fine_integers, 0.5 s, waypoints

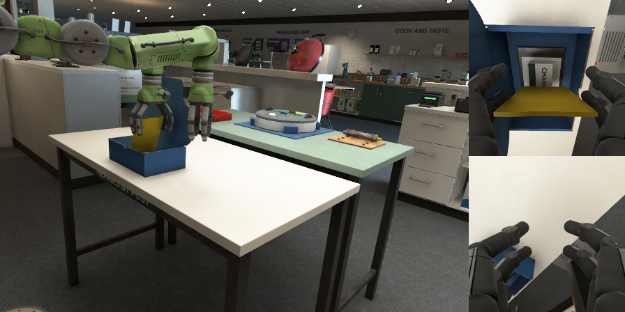R 563 -306 171, -1 0 -100, -76 -64 1, 43, tips 18 -30 147, 18 29 146, -18 30 146, -18 -29 146. L 551 -70 141, 0 0 -100, -100 0 0, 95, tips 18 56 147, 18 -55 147, -18 -58 146, -18 57 146. Base. Camera -56 -1027 389, 70 65 -28, 69 -72 7
56279,-30580,17136,28442,-13233,-63,4306,1840,-2958,14654,1842,2947,14629,-1842,2971,14637,-1842,-2949,14632,55075,-6951,14126,22206,-22180,-32,9524,1839,5601,14663,1842,-5523,14658,-1842,-5818,14607,-1842,5688,14643,0,0,0

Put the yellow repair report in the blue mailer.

56205,-30472,17214,28412,-13375,-2,4286,1840,-3049,14665,1842,2968,14648,-1842,3005,14643,-1842,-2863,14598,55094,-8308,13219,22206,-22180,-17,9616,1839,5618,14658,1842,-5552,14648,-1842,-5673,14719,-1842,5570,14644,51,-1,-2
